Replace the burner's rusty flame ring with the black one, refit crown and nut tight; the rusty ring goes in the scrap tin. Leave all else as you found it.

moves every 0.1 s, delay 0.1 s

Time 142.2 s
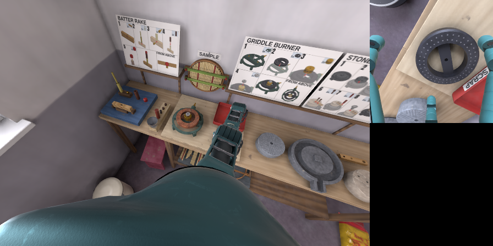C557 R558692343500600500527500596148t500416653i573542653m427542653e533611306

hold
R500501506503497498500t500506500i495497500m505497500
R499503516508492496500t500512500i490494500m510494500
R491503524511482494500t500511500i490494500m510494500
R481500527512471492500t500509500i491495500m509495500
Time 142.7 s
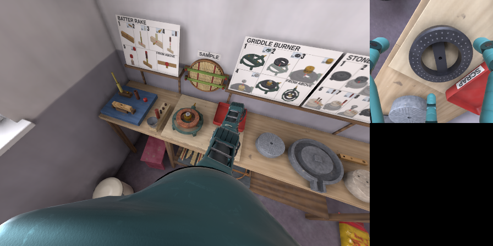C557 R558693347503600507519492598134t500425653i565538653m435538653e531613305

R469497522509460492500t500506500i491495500m509495500
R460494513503454493500t500505500i491495500m509495500
R453491503497451493500t500505500i491495500m509495500
R449490494493450494500t500507500i491495500m509495500
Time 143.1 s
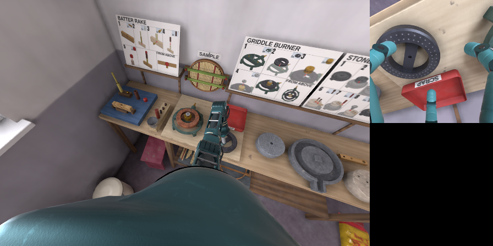C557 R545691355505598519462485591111t500433653i554531653m446531653e517625299

R445490487491451495500t500508500i490494500m510494500
R441490481489452497500t500508500i490494500m510494500
R439491479489453498500t500508500i490494500m510494500
R438491480490455500500t500508500i490494500m510494500
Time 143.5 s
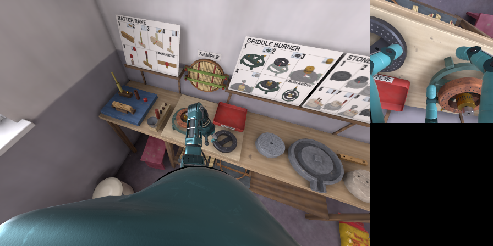C557 R522687349502600508412498547087t500443653i543525653m457525653e503635289

R437491487493456500500t500508500i489494500m511494500
R436491495496455500500t500509500i491495500m509495500
R434491500499457501500t500512500
R433490502500462501500t500512500
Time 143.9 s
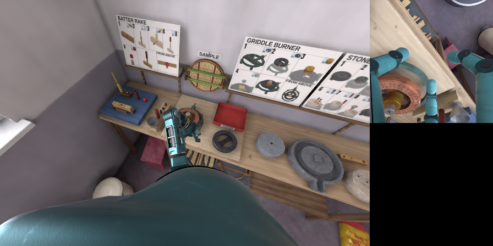C557 R496683345501600500401501485062t500454653i531518653m469518653e492639280

R433489502500470501500t500502499i497498499m503498499
R433489502500476501500t500509497i487492495m513492495
R433488502500482501500t500504500i499500500m501500500
R433488502500486501500t500506499i495497498m505497498
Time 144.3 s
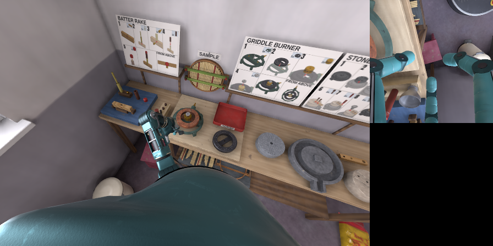C557 R469679346501600500416500446043t500465651i523513650m477513650e483638279

R438487502500490501500t500501501i506504502m494504502
R447488501500494501500
R460489501500497501500
R473490501
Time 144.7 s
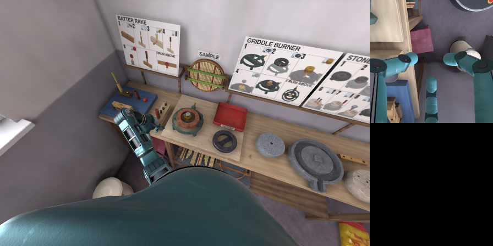C557 R445674347500600500423500436048t500467652i527516652m473516652e471633284

R485492501
hold
R499499500
hold
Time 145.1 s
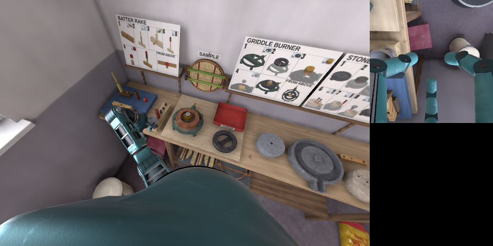C557 R439671347500600500423500436049t500467652i528516652m472516652e466629286

hold
B504500495
B515500482
B531499463
R503502504 B545498446
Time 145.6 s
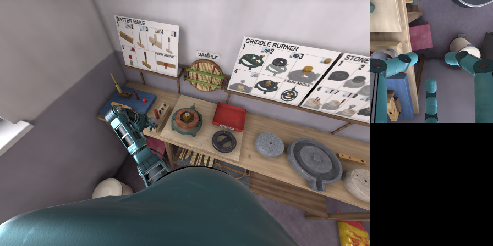C556 R439671348500600500423500436049t500467652i528516652m472516652e467629288

B554497435
R504502506 B558496431
R503500502 B558496431
B552497439
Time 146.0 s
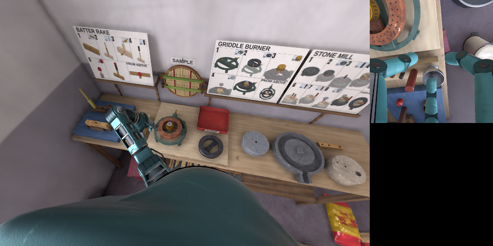C557 R440672347500600500423500436049t500467652i528516652m472516652e466629285

R500498496 B542498452
B528499468
R497499496 B513500485
hold
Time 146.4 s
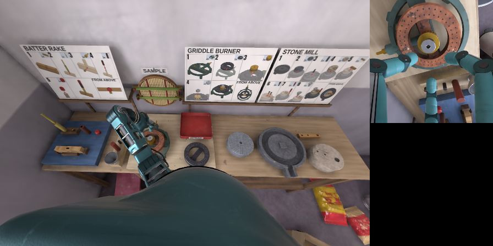C557 R439671347499600499423499436049t500467652i528516652m472516652e465629285

R497498495
hold
hold
hold
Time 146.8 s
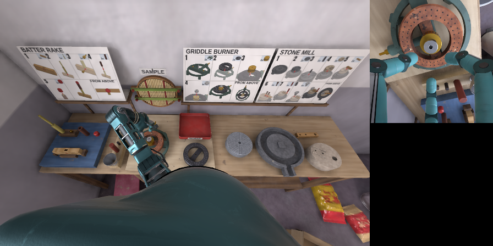C556 R439671348500600500423500436049t500467652i528516652m472516652e467629287

hold
hold
hold
hold
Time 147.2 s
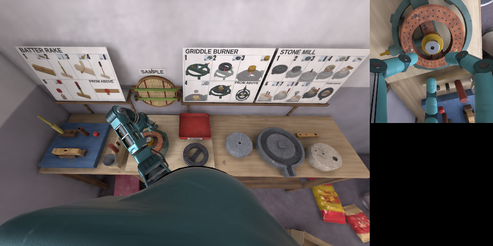C557 R439671347500600500423500436049t500467652i528516652m472516652e466629285

hold
R503510499500502500500
R505521498500504500500
R506532497500505500500
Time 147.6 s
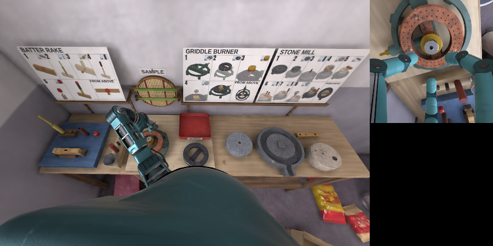C557 R439672347500600500423500437049t500467652i528516652m472516652e466630286

R505536498500506500500
R503531498
R501522499
R500511500
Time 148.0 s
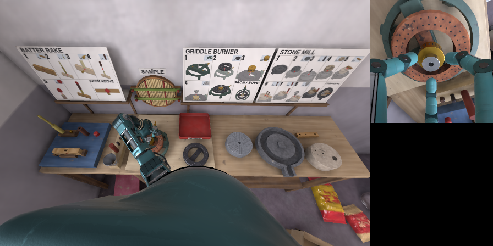C557 R441686346500600500418500442049t500467652i528516652m472516652e468631284

R500504500
hold
hold
Rt500504500i496498500m504498500
R500500500
